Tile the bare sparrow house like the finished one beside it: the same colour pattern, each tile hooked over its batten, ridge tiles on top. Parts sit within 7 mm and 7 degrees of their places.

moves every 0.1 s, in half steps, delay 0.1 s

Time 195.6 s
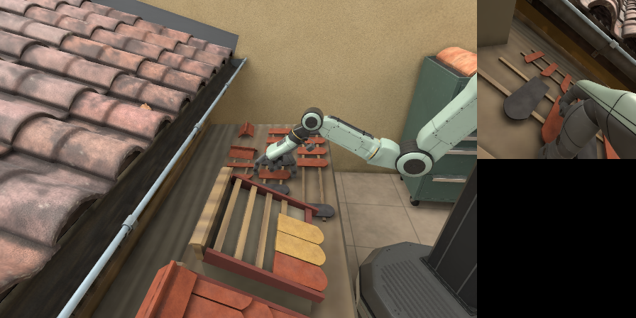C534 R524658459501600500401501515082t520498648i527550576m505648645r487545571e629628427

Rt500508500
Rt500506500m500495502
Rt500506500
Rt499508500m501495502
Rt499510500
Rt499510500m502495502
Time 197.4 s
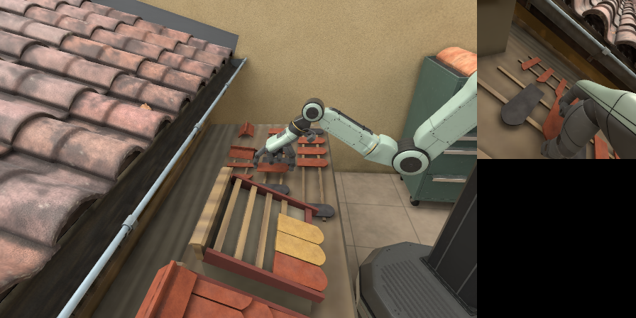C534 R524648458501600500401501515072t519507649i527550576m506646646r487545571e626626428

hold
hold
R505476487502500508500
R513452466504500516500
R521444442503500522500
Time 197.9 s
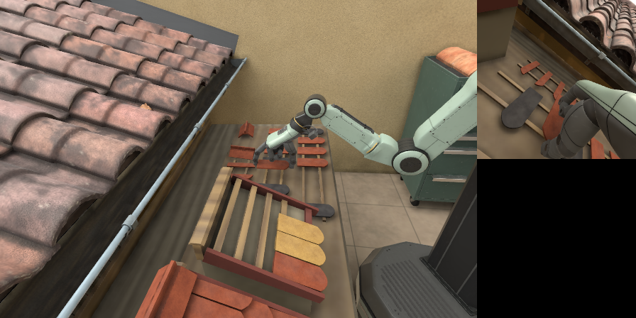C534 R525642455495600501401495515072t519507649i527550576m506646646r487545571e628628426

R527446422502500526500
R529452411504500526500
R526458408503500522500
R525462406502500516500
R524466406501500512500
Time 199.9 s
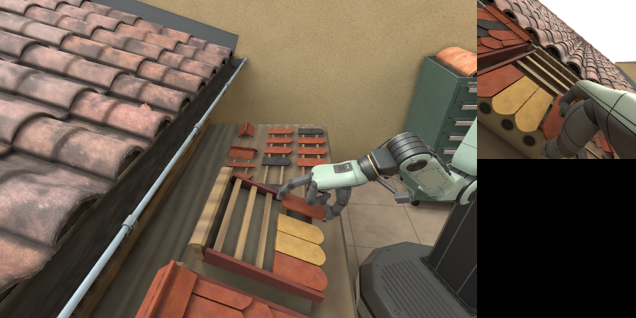C534 R537627377464593506408464515072t519507649i527550576m506646646r487545571e649636401

hold
hold
R494508501500500498500
R488516501500502498500
R488520501
R492520502502502500500
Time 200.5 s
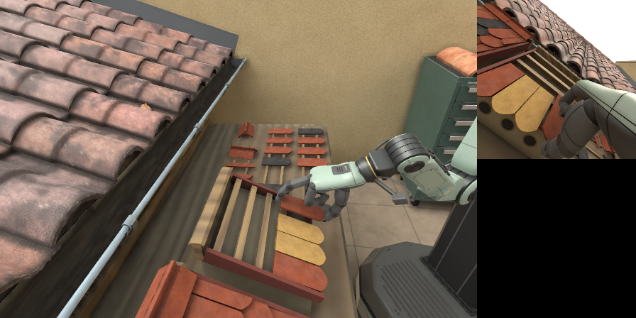C534 R536628377465594506408465515072t519507649i527550576m506646646r487545571e649635401

R496516501
R498514500500500500500
hold
hold
hold
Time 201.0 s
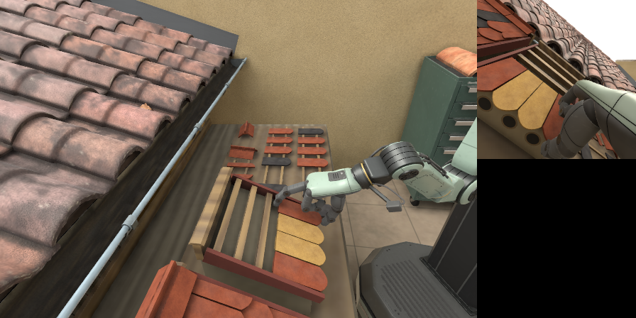C534 R534633377466594507408465516072t519507649i527550576m506646646r487545571e650636401

Rt502494500m500503499
Rt503493500
Rt503493500m500504498
R500500500t501495500m500502499
Rt499497500m499500500
Rt498498500
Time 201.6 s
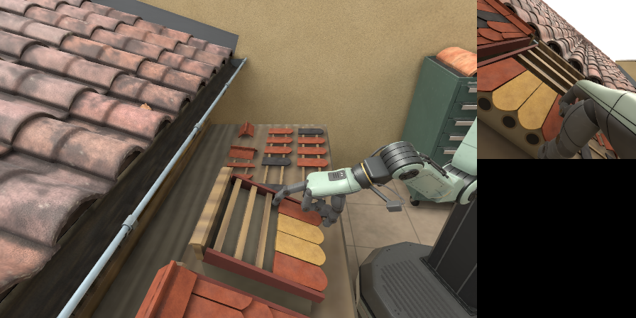C534 R534632377465594507408465516082t520498649i527550576m505649645r487545571e650636401

hold
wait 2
R503474512
R502450528500500498500
R488446556
R469456581499500496500
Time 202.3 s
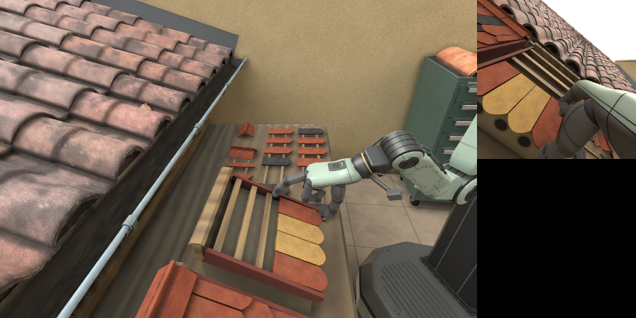C534 R534626382466594506408465516083t520498649i527550576m505649645r487545571e648635401

R456472594
R444488595501500496500
R437502593501500496500
R434512587499500494500
R431522582499500494500
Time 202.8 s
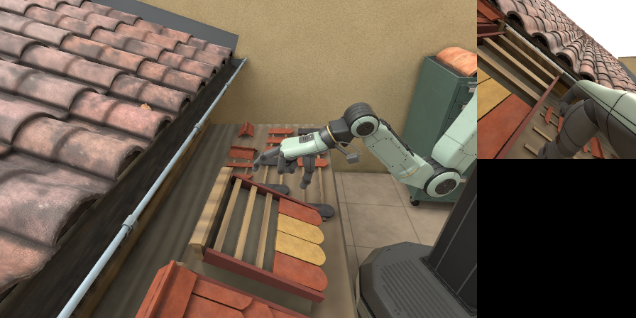C534 R521621407470595506406470515082t520498649i527550576m505649645r487545571e634632407

R426530579500500492500
R423540573500500490500
R423546565497500488500
R427550556497500486500
R429550549499500486500
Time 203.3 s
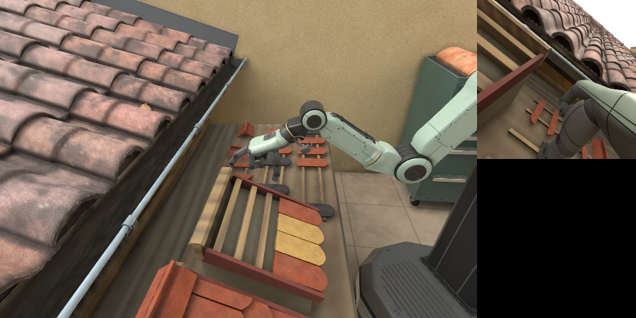C534 R501631428481598503403481515082t520498649i527550576m505649645r487545571e619624415

R436550542499500486500
R444550531498500484500
R448550524498500484500
R455552521499500486500
R464556514499500488500
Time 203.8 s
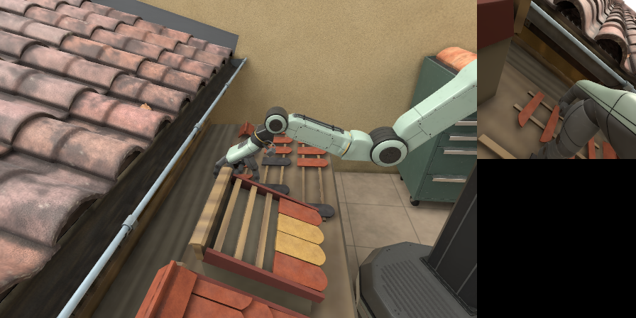C534 R486645438497600501401497515082t520498649i527550576m505649645r487545571e602611422

R477542507499500494500
R492518500
hold
hold
hold
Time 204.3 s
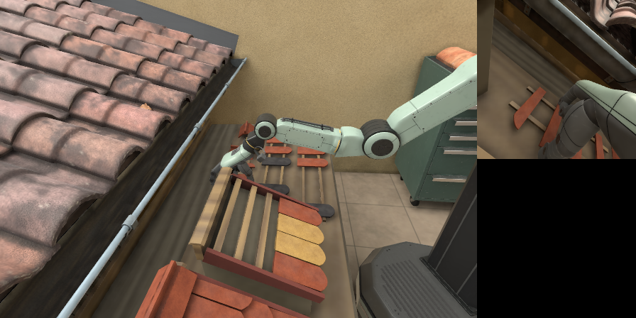C534 R482652440501600500401501515082t520498649i527550576m505649645r487545571e596605424

hold
R500502498
R500502498
hold
hold
R498514500500502498500
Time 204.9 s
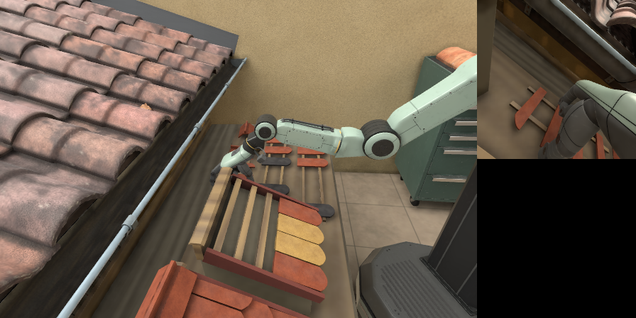C534 R482652439501600500401501515082t520498649i527550576m505649645r487545571e596605424

R498526500
R500528500
R502524500
R500516500
hold
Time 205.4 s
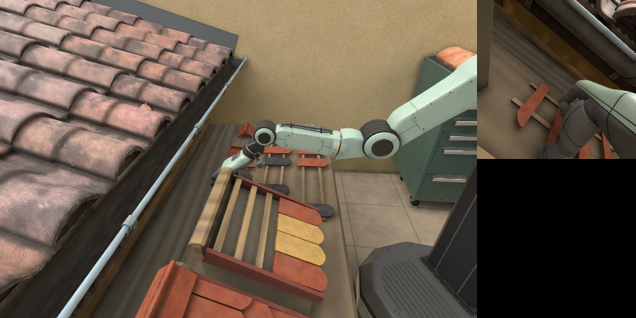C534 R482658439502600499401502516082t520498649i527550576m505649645r487545571e596605424

hold
Rt500501500
hold
hold
R500498502
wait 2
R502498500
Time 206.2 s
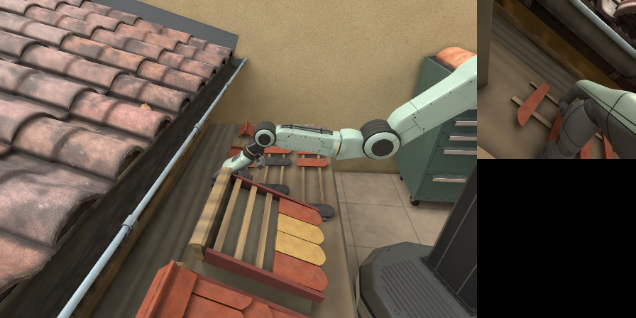C534 R482658440502600500401502516082t520499649i527550576m505649645r487545571e596605424

hold
R500500500
Rt499506500m500495502
hold
Rt500506500m500495502
Rm500496501
